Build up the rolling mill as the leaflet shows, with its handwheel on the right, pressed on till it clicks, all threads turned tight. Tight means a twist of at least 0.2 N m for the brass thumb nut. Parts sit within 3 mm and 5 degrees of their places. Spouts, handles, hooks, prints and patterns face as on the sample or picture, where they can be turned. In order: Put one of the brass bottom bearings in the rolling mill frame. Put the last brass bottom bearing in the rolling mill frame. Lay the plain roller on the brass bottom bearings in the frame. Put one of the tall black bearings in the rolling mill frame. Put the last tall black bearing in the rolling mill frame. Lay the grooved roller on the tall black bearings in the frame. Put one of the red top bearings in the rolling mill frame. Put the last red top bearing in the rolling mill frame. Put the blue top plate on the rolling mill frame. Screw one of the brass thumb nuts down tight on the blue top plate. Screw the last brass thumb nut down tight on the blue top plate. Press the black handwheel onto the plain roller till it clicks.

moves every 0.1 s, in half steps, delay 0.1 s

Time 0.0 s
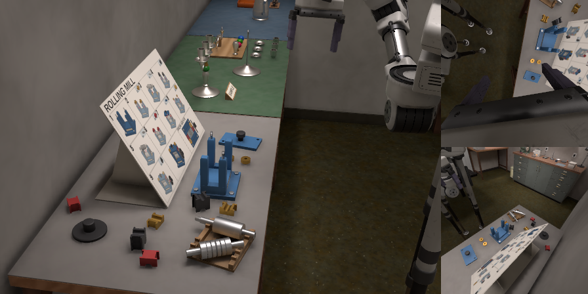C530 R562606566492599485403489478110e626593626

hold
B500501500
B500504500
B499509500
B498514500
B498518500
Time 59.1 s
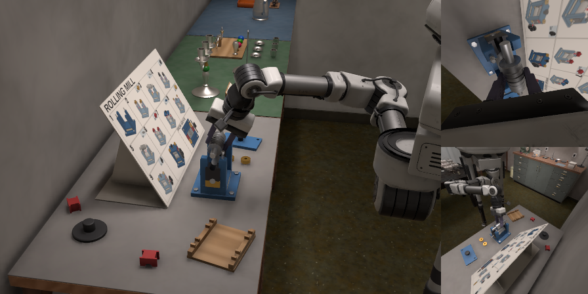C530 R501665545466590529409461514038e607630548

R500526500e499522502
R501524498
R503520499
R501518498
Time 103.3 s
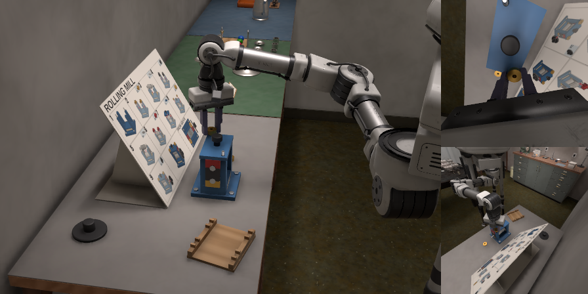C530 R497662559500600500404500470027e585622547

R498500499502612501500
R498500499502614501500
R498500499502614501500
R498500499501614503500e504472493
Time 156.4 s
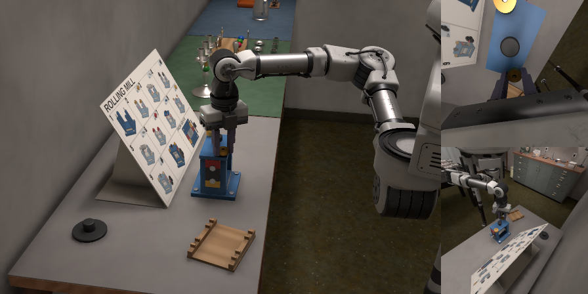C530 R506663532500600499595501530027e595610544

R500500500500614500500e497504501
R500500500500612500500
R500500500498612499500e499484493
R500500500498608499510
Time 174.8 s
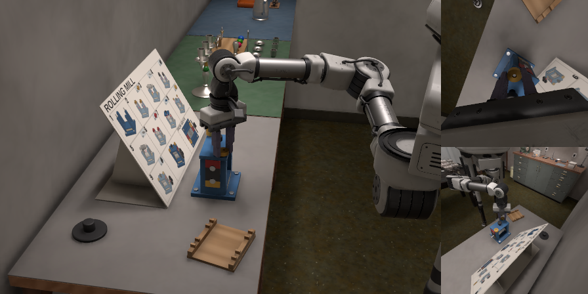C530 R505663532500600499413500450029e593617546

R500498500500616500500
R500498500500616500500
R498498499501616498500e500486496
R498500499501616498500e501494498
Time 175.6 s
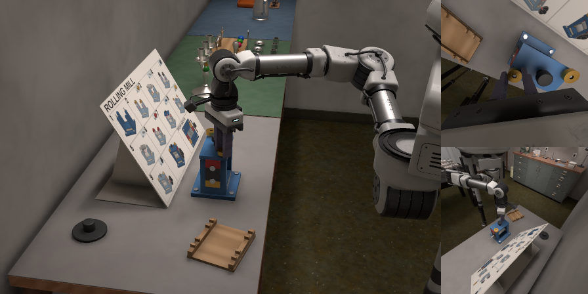C530 R505663532500600499459501591029e595610544

R500500500501616498500e501494498
R500500500498616499500e499504502
R500500500500616500500
R500500500500614500500e500502500
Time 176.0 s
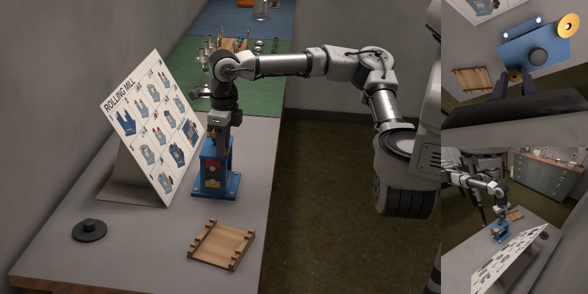C530 R505663532500600499541501591028e595610544

R501500498500616500500e500502500
R500500500500616500500e500502500
R500500500500616500500e497502501
R498500499500618500500
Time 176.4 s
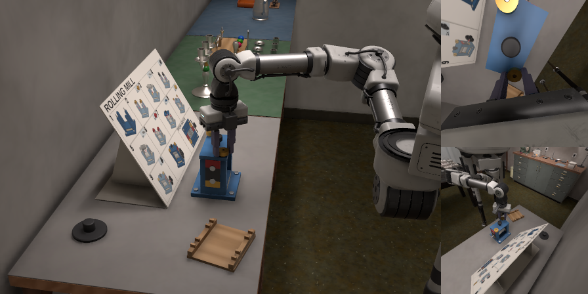C530 R506663532500600499595500532029e595609544

R498500499500616500500e500498500
R500500500500616500500e500500500
R500500500500598500500e503498499
R500502500500566500500e498510503
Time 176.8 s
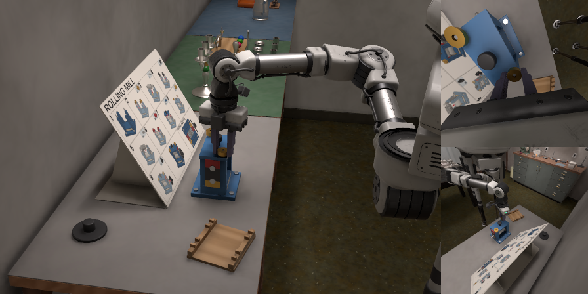C530 R505663532500600500588500452029e595609543

R500502500500538500500
R500502500500518500500
Re499506502
hold
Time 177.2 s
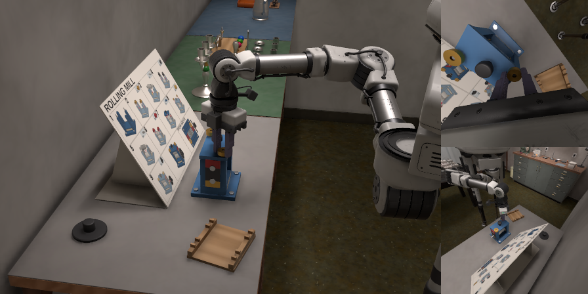C530 R505663532500600500574500432028e595610544

hold
R500500500498546499500
R500500500498584499500
R502500501500566500500
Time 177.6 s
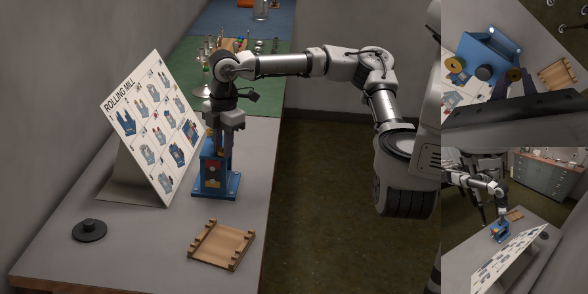C530 R505663532500600499558499418028e595610544

R502500501500528500500
R500500500
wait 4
R498502499
hold
hold
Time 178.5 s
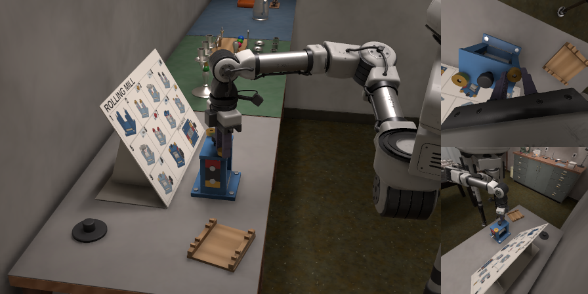C530 R505663532500600499540499408028e595607542

R498502499500502500510
R498502499500502500507
hold
R498502499500500500500
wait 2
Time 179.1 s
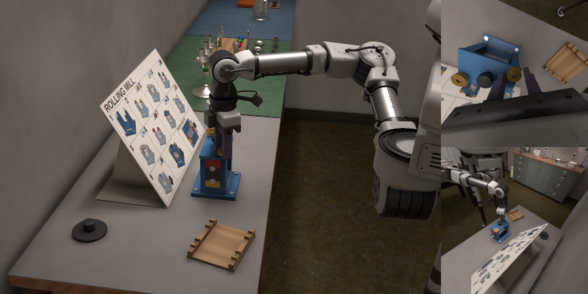C530 R505664532500600499540499408035e595607542

R502500501500476500500
R500500500500432500500
R500500500500400500500
R500502500500390500500e498542515
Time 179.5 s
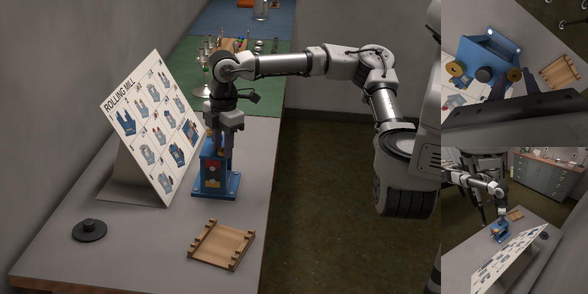C530 R505664532500600499567500426035e595609543

R500502500500388500500
R500502500500388500500
R500500500500388500500
R502500501500388500500
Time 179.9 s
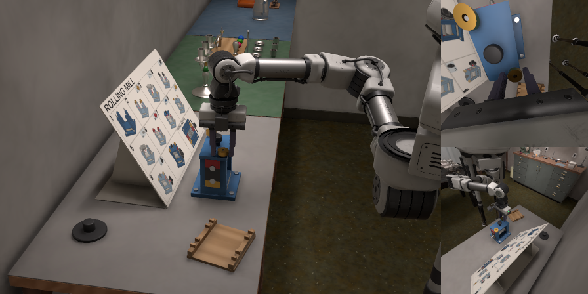C530 R505664532500600499600500499035e594616546

R500500500499388502500
R500500500499388502500e502504501
R500500500500388500500
R500500500500390500500e496500500
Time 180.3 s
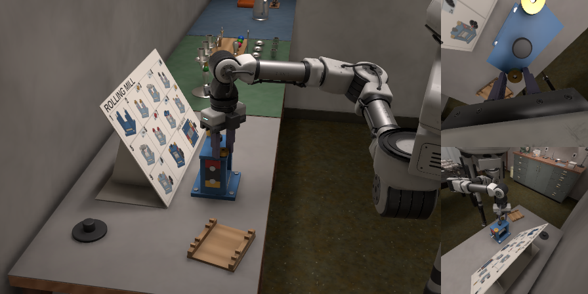C530 R505664532500600499569501573035e593621547

R498502499500388500500e501492498
R500500500500388500500
R501500498500410500465
R500502500499448502500
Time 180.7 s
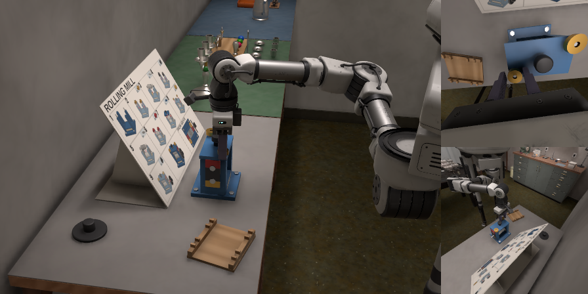C530 R505664532500600499495501600035e593620547

R500500500500502500500
R500500500500562500500
R500500500500600500500
R501498498500614500500
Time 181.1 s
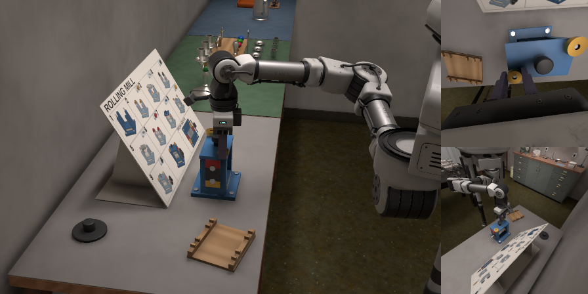C530 R505664532500600499511501599029e593620547

R501498498500614500500
R498498499500614500500
R499500497500614500500
R498500499500614500500
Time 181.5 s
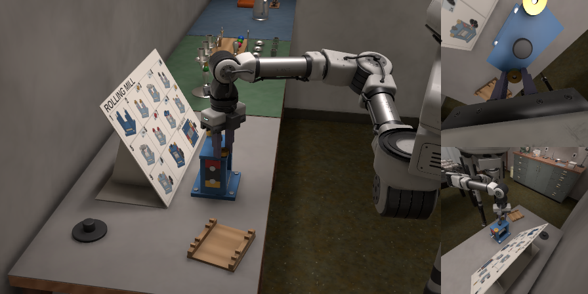C530 R505664532500600499581500559028e594614545

R498500499500616500500e499492497
R498498499500614500500e500500500
R498500499500612500500e500500500
R497500501500616500500e500500500
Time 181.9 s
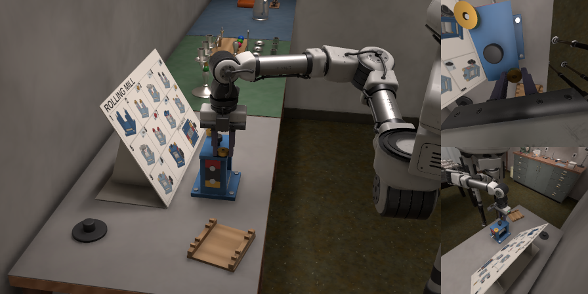C530 R506664532500600499598500482029e595610544

R498500499500594500500
R499500502500556500500
R499500502500524500500
hold
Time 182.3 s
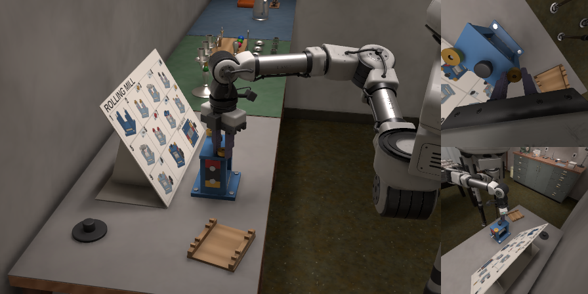C530 R505664532500600499574500433028e595609543

hold
R500500500500500500510
R500500500500500500507
hold
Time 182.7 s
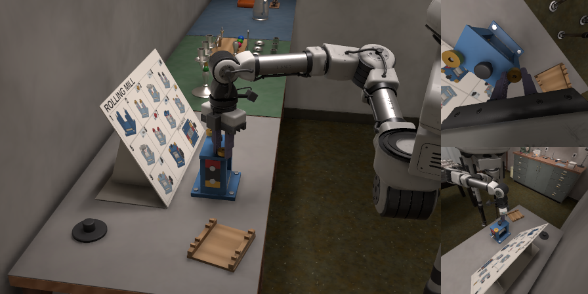C530 R505664532500600499573499432028e595608543

hold
R500500500500492500500
R500500500500454500500
R500500500500414500500e498534512
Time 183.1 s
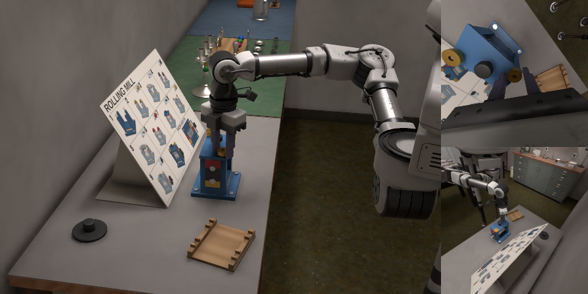C530 R505664532500600499574500433035e595608543

R500500500500392500500
R500500500500388500500
R500500500500388500500
R500500500499388502500
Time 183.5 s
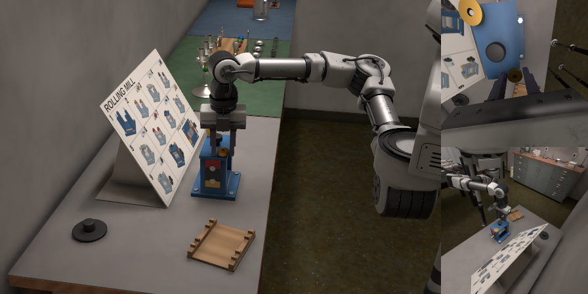C530 R505664532500600499600500508035e594615546

R500500500499386502500
R500500500500386500500e494514503
R500502500500388500500e497502501
R500500500500388500500
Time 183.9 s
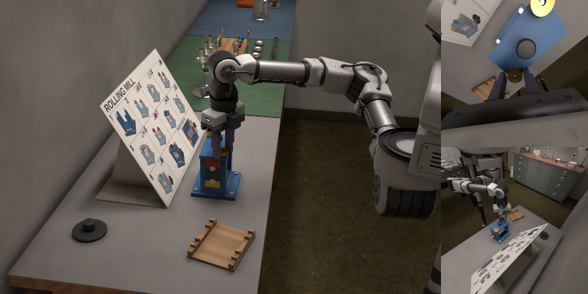C530 R505664532500600499561501579035e593621547

R500500500500386500500e501494498
R500500500500394500465
R500498500500428500500e503496499
R500500500499472502500
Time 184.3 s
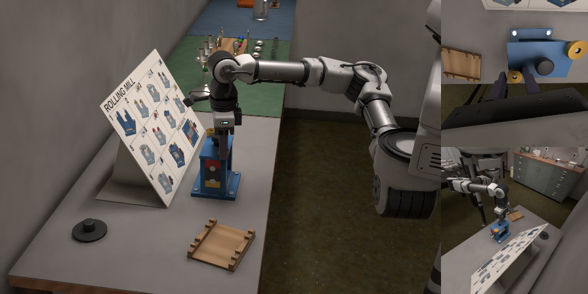C530 R505664532500600499488501599035e593620547

R500500500500534500500
R500500500500584500500
R500500500500608500500
R501500498500614500500
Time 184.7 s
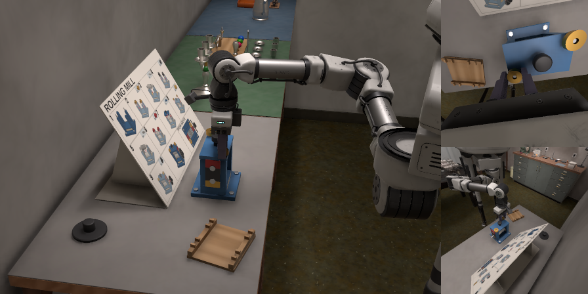C530 R505664532500600499520501598029e593618546

R501500498500614500500
R498500499500614500500
R498500499500614500500e503472490
R498500499500614500500e501494498
